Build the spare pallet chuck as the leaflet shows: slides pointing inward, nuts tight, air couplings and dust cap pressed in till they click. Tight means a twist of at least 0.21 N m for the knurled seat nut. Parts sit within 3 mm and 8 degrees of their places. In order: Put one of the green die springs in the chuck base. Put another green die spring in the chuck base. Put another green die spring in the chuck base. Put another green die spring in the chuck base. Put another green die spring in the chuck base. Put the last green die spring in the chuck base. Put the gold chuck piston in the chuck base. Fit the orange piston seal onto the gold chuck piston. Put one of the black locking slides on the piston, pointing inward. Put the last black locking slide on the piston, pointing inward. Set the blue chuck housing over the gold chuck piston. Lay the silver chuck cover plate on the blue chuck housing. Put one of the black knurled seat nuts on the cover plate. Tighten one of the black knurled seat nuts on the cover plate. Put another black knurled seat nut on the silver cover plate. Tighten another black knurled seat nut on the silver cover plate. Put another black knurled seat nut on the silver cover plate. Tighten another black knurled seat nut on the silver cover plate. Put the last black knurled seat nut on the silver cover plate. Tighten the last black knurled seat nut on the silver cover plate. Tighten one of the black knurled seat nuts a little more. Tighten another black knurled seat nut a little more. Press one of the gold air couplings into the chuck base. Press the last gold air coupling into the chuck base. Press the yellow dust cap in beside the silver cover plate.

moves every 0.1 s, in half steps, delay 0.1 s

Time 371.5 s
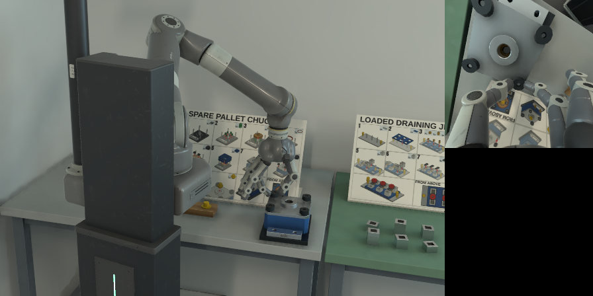C520 R547681663500600500401500484019t500477676i530600674m500520678r470597675e461568684

R499498499500536500500
R499498499500526500500
hold
hold
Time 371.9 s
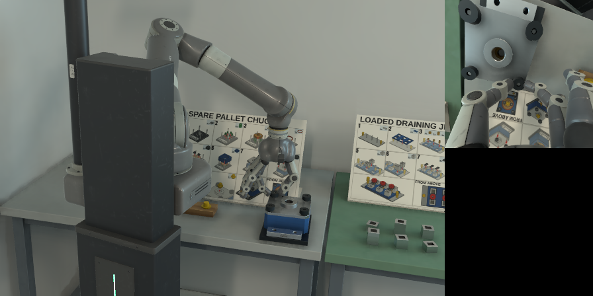C520 R547681663500600500400500501019t500477676i530596676m500520678r470594676e460570685

Rt500522491i500499500m500468485
Rt500508497m500488496
Rt500499500i500501500m500501500
Rt500498500i500501500m500502500
Rt500497500m500503500
Rt500497500m500503500
Rt500495500i500513492m500505500r500514493
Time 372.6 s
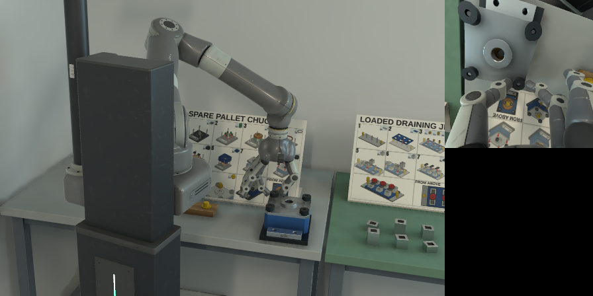C520 R547681663500600500400500502025t500474676i530597676m500522678r470594676e460570685

Ri500520487r500520489
Rt500498500i500520487r500522486
Ri500515490r500516489
R500498500i500510493r500512491
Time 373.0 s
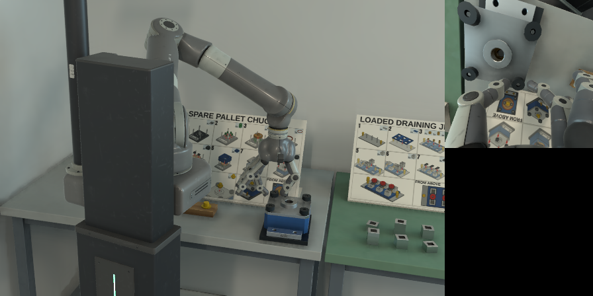C520 R547681663500600500400500502034t500470676i530613666m500527678r470612667e460570685

R500488500i500507495r500508494
R500474500500496500500
R505464493500476500500i500502498
R511460485500454500500
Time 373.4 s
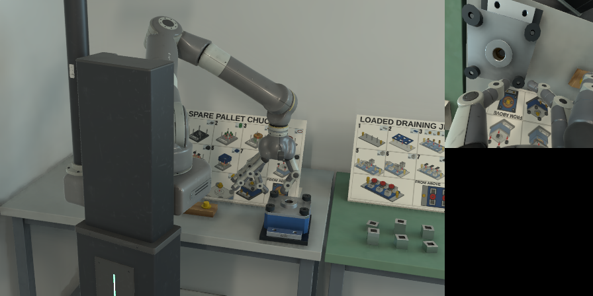C520 R547678663500600500400500501034t500470676i530623658m500527678r470624658e459569684

R517468480500432500500i500501499
R519480477500418500500r500500499
R520486474500412500500
R520488474500412500500r500501499
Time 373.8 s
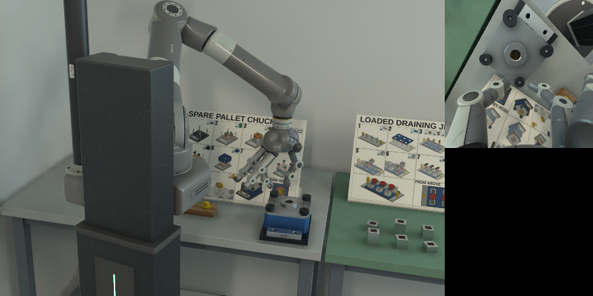C520 R550672659500600500411500454034t500470676i530624657m500527678r470624658e465556677

R520490474500412500500r500505496
R520492474499412501500r500505496
R521494475500412500500r500503497
R521494475500412500500
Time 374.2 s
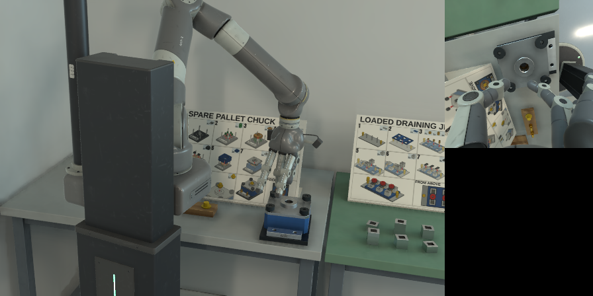C520 R554670653500600500460500408034t500470676i530625657m500527678r470625657e475543666

R520496474499412499500
R520498474499412499500r500503497
R520500474500414500500
R520502474500414500500
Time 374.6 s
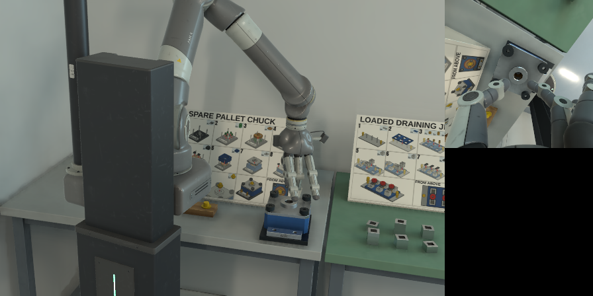C520 R559669647500600500528500404034t500470676i530625657m500527678r470622659e485535654

R520504474500412500500
R520506474500412500500r500503497
R518510473500412500500
R517514471500412500500
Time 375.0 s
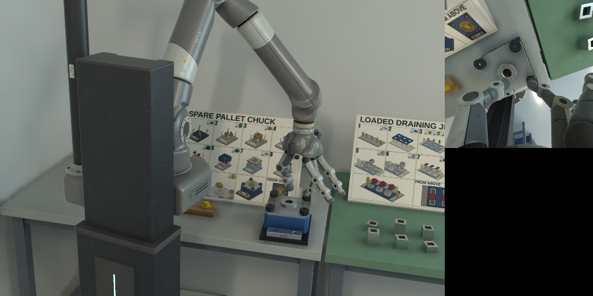C520 R563670642500600500582500443034t500470676i530625657m500527678r470623659e494530644

R515518472500414500500
R513520472500420500500
R510518478500438500500
R505512485500460500500
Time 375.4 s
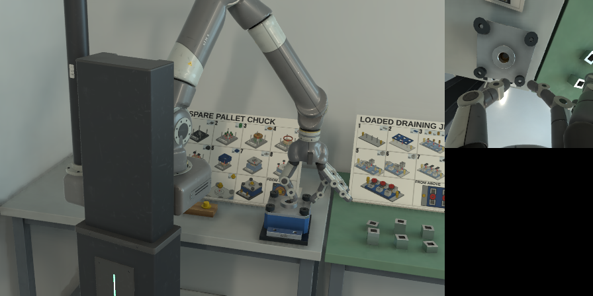C520 R566674635500600500600500505034t500470676i530625657m500527678r470622659e503529636

R502506493500480500500
hold
hold
R500506500t500499500m500501500
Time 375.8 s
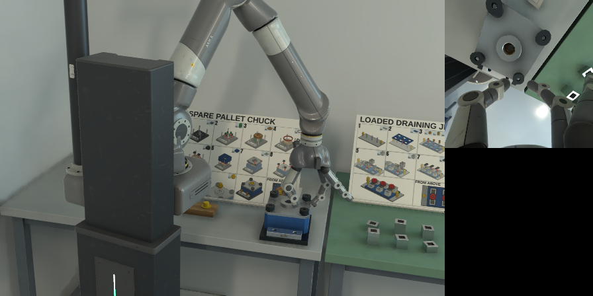C520 R567675633500600500597500524034t500470676i530625657m500527678r470622659e505529634

R500512500
R500518500
R500522500
R500520500
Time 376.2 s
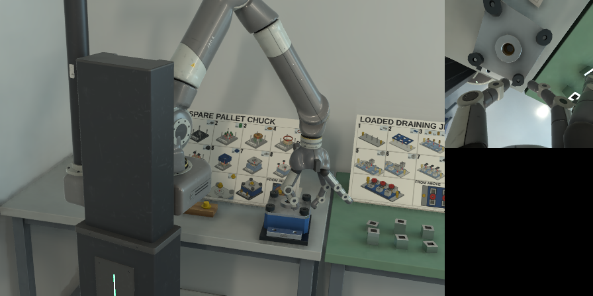C520 R567678633500600500597500524036t500469676i530625657m500528678r470622659e507530634

R500516500
hold
hold
Rt500505500m500495500r500502498
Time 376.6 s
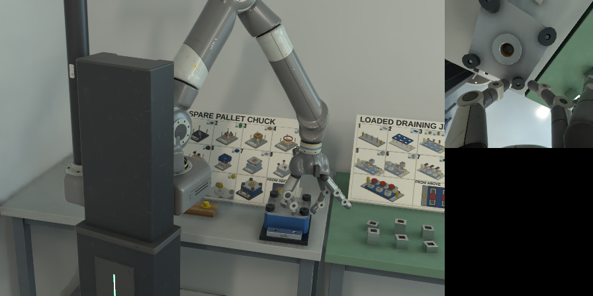C520 R567681633500600500597500524036t500469676i530625657m500528678r470622659e509532636

Rt500506500m500494500
hold
Rt500506500m500494500r500503497
Rt500506500m500494500
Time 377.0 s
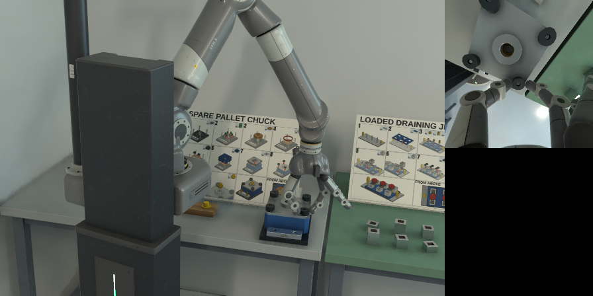C520 R567681633500600500597500524026t500474676i530625657m500523678r470621660e509532635

Rt500501500m500499500
Rt500511496i500497503m500484493r500502498
R500502500t500521491i500493506m500469485r500499501
R500502500500504500500t500529486m500458477r500495504
R500500500500530500500i500492506m500460478r500493506
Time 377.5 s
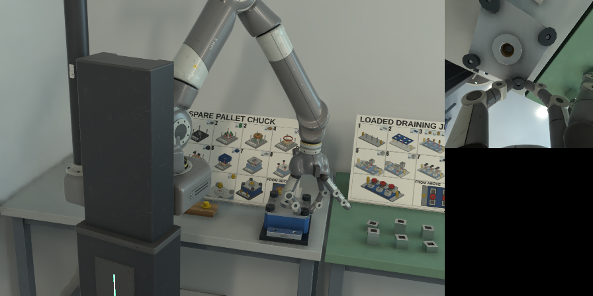C520 R567681633500600500597500523020t500477676i530621660m500520678r470619662e509532635

R501498499500556500500i500492506m500459478r500492506
R501498499499566499500i500492506r500493505
R501498499499564499500i500492505r500495503
R501498499500540500500i500492505m500460478
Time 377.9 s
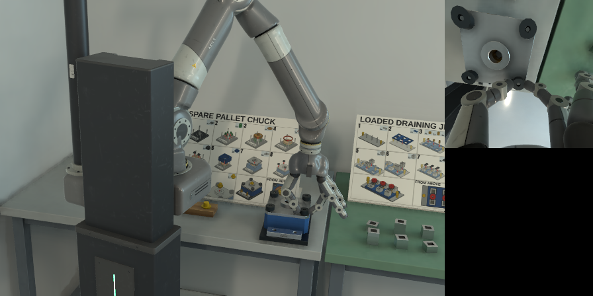C520 R567681633500600500599500483019t500477675i530612667m500520678r470608670e508533639

Ri500492505r500501499
Ri500492505
Ri500492504
R501498499500506500500
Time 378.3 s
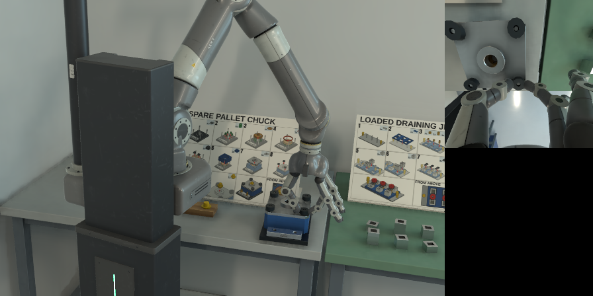C520 R567681633500600500596500471019t500477675i530602673m500520677r470603673e507534641

R501498499500546500500e489510526
R501498499500580500500i500496502
R501498499499560499500
hold
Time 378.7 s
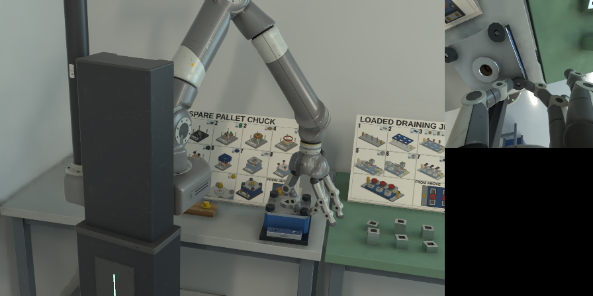C520 R567681633500600500579500439019t500477675i530597676m500520678r470603673e505536646

R501498499500504500500
hold
R501498499500504500500
R501498499501520499500
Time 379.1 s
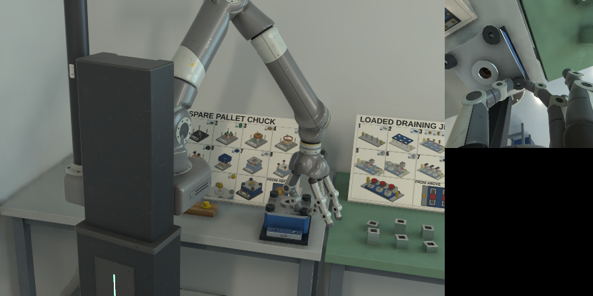C520 R567681633500600500576500435020t500477675i530595677m500520678r470603673e505537648

R501498499500534500500
R501498499500526500500
hold
hold
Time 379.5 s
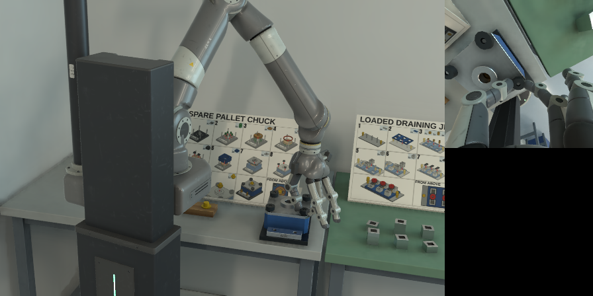C520 R567681633500600500565500424020t500477675i530595677m500520678r470603673e504538649

Rt500521491m500468485r500504498
Rt500507497m500489496r500501499
Rt500499500m500501500r500501500
Rt500498500m500502500r500499501
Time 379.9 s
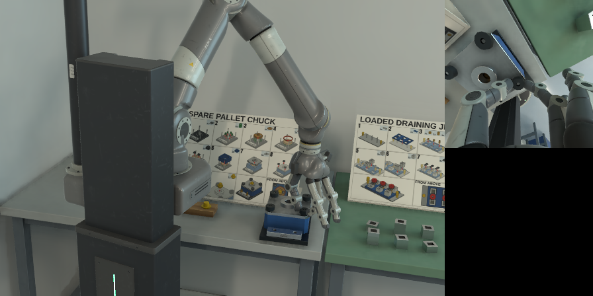C520 R567681633500600500565500424022t500475676i530595677m500520678r470604673e504538649

R503500500500502500500t500498500m500503500r500496503
Rt500497500m500504500
R500500500t500496500i500515492m500505500r500510493
Ri500520488r500510493
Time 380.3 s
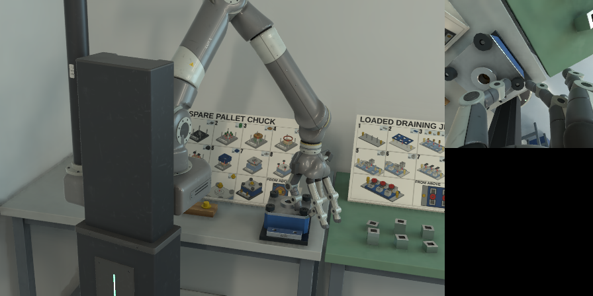C520 R567681633500600500564500423029t500471676i530595677m500524678r470600675e504538649

Ri500521487m500503500r500518487
Rt500501500i500516489r500513491
R500498500t500501500i500512491
R500486500i500507494r500514489
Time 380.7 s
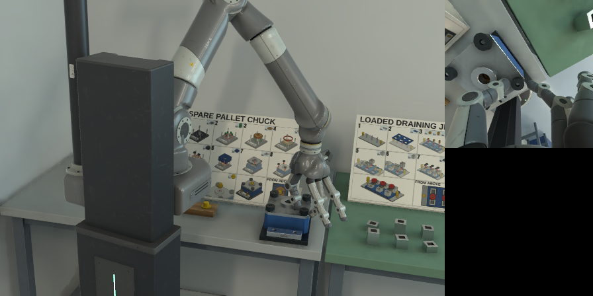C520 R567681633500600500564500423034t500470676i530619662m500527678r470614666e504538649

R497474500i500504497r500509492
R490464504i500502498
R477460510
R449470525499498499500
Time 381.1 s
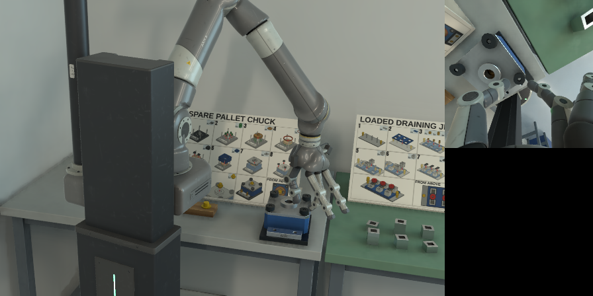C520 R566676633500600500564500423034t500470676i530623658m500527678r470623658e500535648

R420482540499496499500
R400492551497494500500e425466477
R393496552497494500500e435462456
R393500552497494500500e441468456
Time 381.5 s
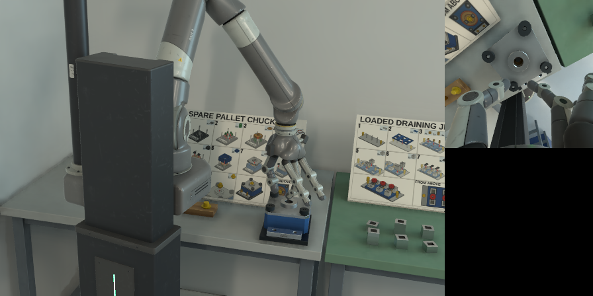C520 R547671643501600499566498425034t500470676i530625657m500528678r470624657e485527644

R391504553e442478466
R388510556500494500500e449484474
R387514554500494500500e450490484
R386518553500494500500e446498498
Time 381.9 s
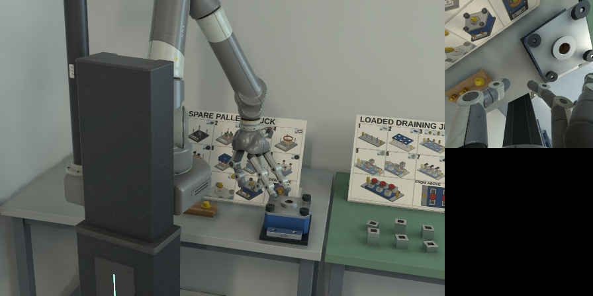C520 R523673655503600498569497428034t500470676i530625657m500528678r470624657e472522636

R384522551499494501500e444504507
R385524548499494501500e443510512
R386528544500496500500e443512514
R395532536500496500500
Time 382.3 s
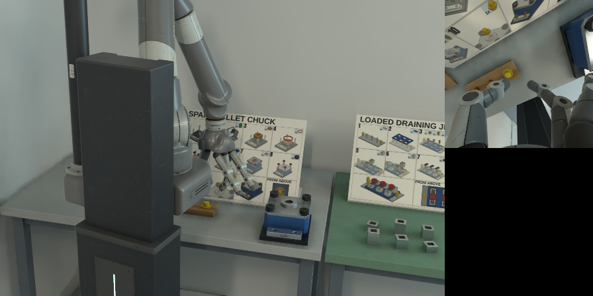C520 R501677665503600497572495431034t500470676i530625657m500528678r470624657e459523637

R408534527500496500500
R435528518501496501500
R460520509
R481510503
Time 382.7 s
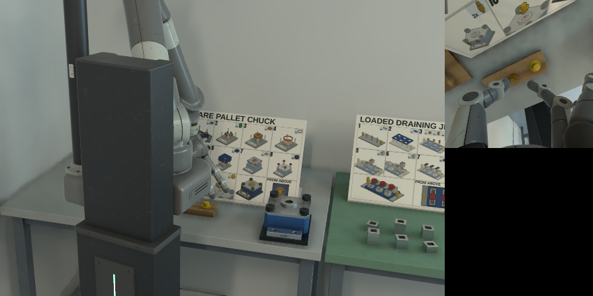C520 R481685672505600496574494433034t500470676i530625657m500528678r470624657e448527642

hold
hold
hold
R499514501499498501500t500503500m500498500
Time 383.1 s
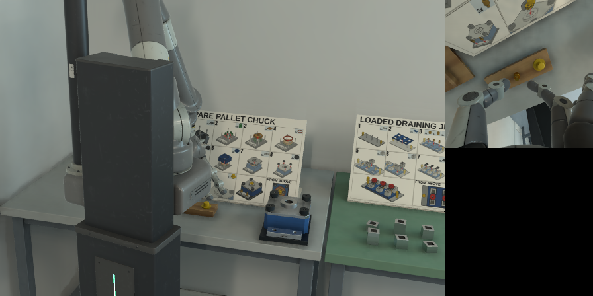C520 R479685672504600497574495433034t500470676i530625657m500528678r470624657e447527643

R496528501t500505500m500495500
R499532501t500505500
R500528500t500501500m500499500
R500516500t500507498i500497502m500490497r500498502
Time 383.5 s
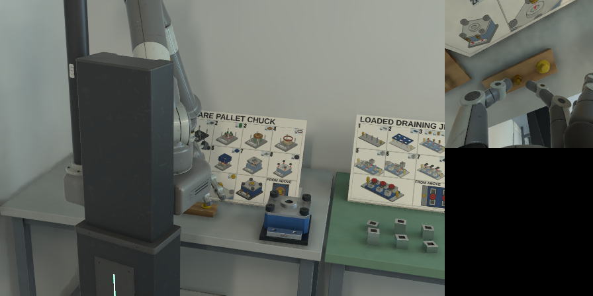C520 R479691672504600496575495434026t500474676i530625657m500523678r470624657e448530648

Rt500502500i500500499m500498500r500501500
Rt500507498i500498502m500489497r500497502
Rt500499500i500502498m500502501r500501499
Rt500502501m500499501
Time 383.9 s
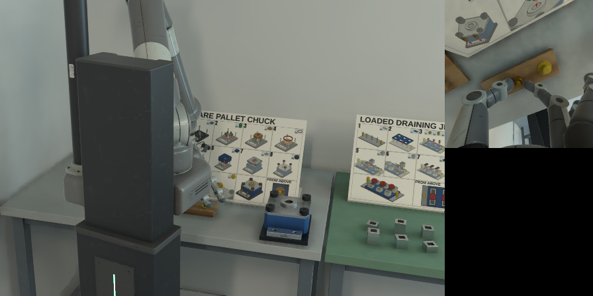C520 R479692672503600496575495434015t500478675i530624658m500517676r470622659e450531650

Rt500502501i500501499m500499502
hold
Rt500504500m500496500r500503497
Rt500504500m500495500
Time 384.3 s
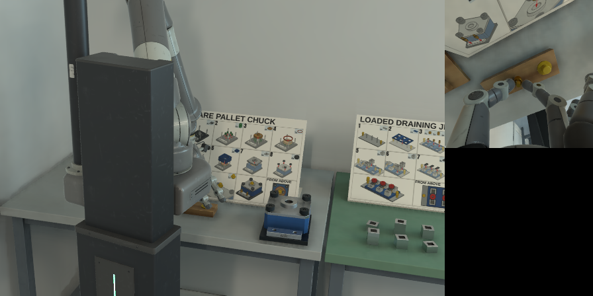C520 R479692672503600496575495434014t500480676i530625657m500517678r470622659e450531650

Rt500504500m500495500
Rt500501500m500499500
Rt500503498i500498502m500494497r500502498
Rt500507497i500494505m500489495r500499501
Rt500509496i500493506m500486493r500495504
Ri500492506m500487494r500492506
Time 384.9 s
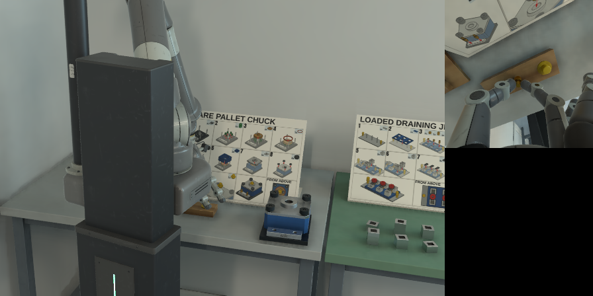C520 R479692672503600496575495434007t500482675i530622659m500513678r470619662e450531650

R500490500t500509497i500492506r500492506
R500480500i500492506m500487495r500492506
R501468499i500492505r500492505
R510460496500498500500i500492505r500494504
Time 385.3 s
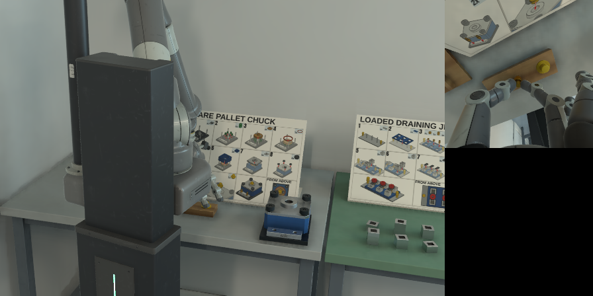C520 R479689672503600496575495434007t500483675i530612666m500513677r470611668e449530648

R537458490500494500500i500492505r500498501
R567460482500492500500i500492505r500497502
R593462475500490500500i500492505
R606462465499488499500i500492504
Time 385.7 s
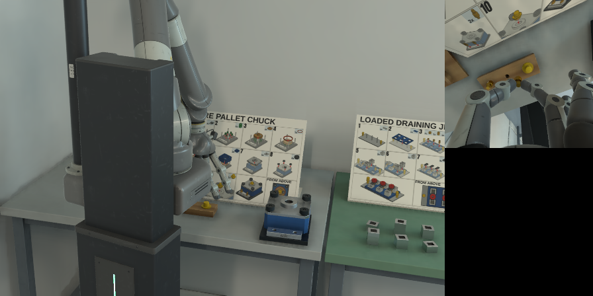C520 R486681670503600497577496436006t500483675i530604672m500513678r470606671e452525639

R610464454499486499500
R609466447499486499500
R605470437499486499500i500497501r500500499
R600472428499486499500
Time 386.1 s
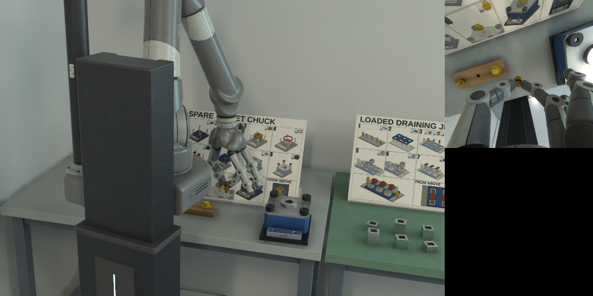C520 R513672659504600498584496446006t500483675i530596675m500513678r470603673e465520631

R594474419499486499500r500499500
R590480415499486499500r500495502
R586492416499486499500e532506509
R584506423499486499500r500494503e532518544
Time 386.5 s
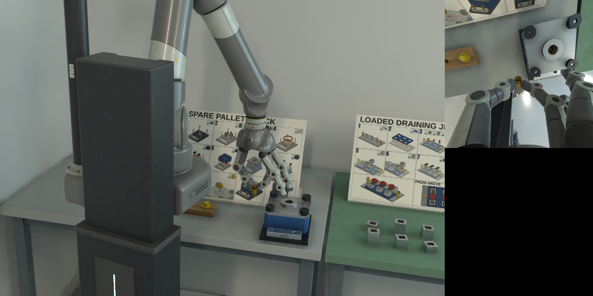C520 R533667640504600499589496455006t500483675i530594676m500513678r470600674e475517623

R579524439497486497500r500495502e545530567
R573536452497488497500e560540575
R570544464499490499500e570546571
R568554476499490499500e581552562
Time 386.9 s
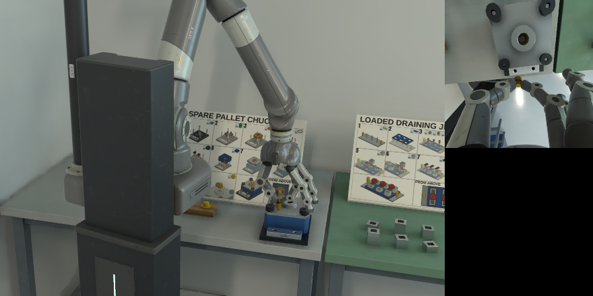C520 R549673627504600498593496464006t500483675i530594676m500513678r470595676e486523635

R560560486500490497500e583550541
R537550493500494497500e563536518
R516534499
R504516502
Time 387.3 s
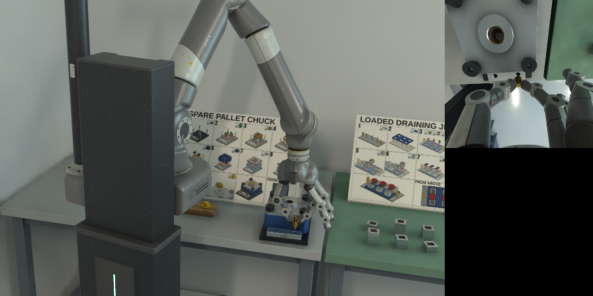C520 R560685624504600498595496469006t500483675i530594676m500513678r470594676e503534644

hold
R499500501
hold
hold
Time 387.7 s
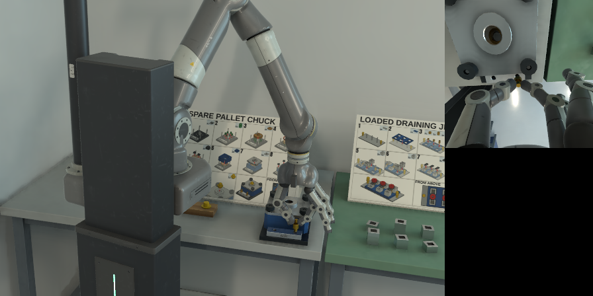C520 R560686624505600498595495469006t500483675i530594676m500513678r470594676e505535644

hold
R500506500
R499514501
R499516501499500499500
R500512500
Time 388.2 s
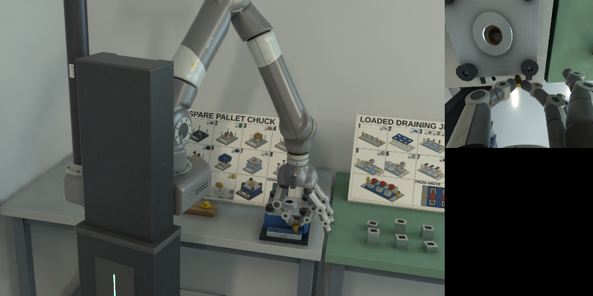C520 R560687625505600498595495470006t500483675i530594676m500513678r470594676e506535644

R500506500
hold
hold
R500504500
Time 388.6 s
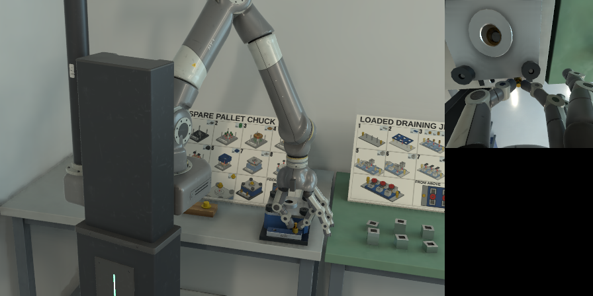C520 R560689625506600498595494470006t500483675i530594676m500513678r470594676e507536645

R500510500
R500516500
R500520500
R500522500
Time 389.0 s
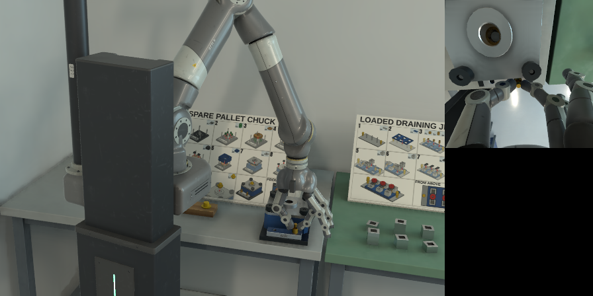C520 R560690625506600498595494469006t500483675i530594676m500513677r470594676e508537645

R501526501
hold
Rt500506499i500501500m500489497r500501500
R503516500t500503500i500505498m500493499r500506498
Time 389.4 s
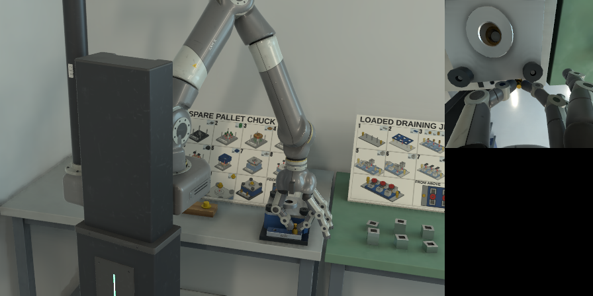C520 R560691625506600498595494469006t500484674i530594676m500513677r470594676e509537645

R503510500i500510495r500510495
R501502499i500511494r500510494
R501496499i500509495r500509495
R500490500
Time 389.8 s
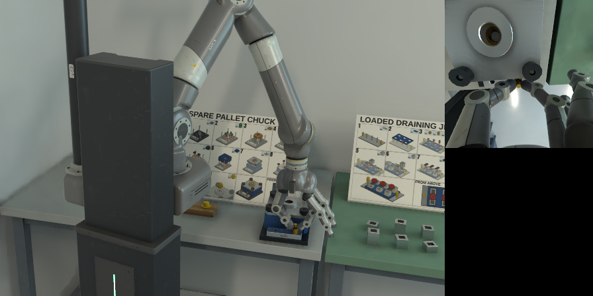C520 R560690625506600498595494470008t500482675i530604671m500514678r470604672e508537645

R500488500t500506498i500502499m500491496r500502499
R500490500t500507498i500499501m500490496r500498501
Rt500508497i500496502m500490495r500496502
Ri500494503m500489496r500494503
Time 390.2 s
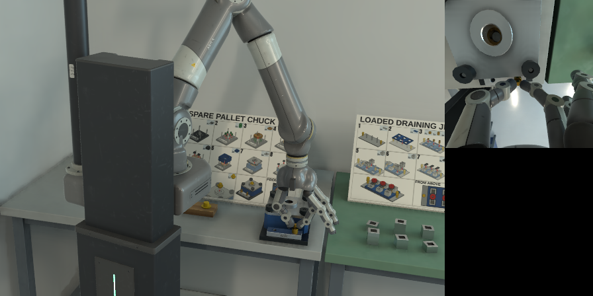C520 R560688624506600498595494470005t500483675i530607670m500512677r470607670e507536645

Rt500508497i500494503m500488495r500494504
Rt500506497m500491496r500496502
Rt500502499i500501500m500497499r500501499
Rt500499500i500503498m500501500r500504497
